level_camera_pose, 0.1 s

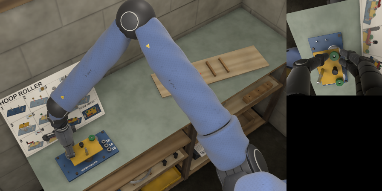R -344 1324 744, 0 100 0, -36 0 93, 31, tips 0 -28 177, 15 26 179, -15 25 178. Base. Camera 1407, -1 79 62, 100 2 0
R414831436500600500464500593031t500500500i500500500m500500500 B500500500

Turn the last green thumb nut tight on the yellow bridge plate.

R414831436499600500464500593031
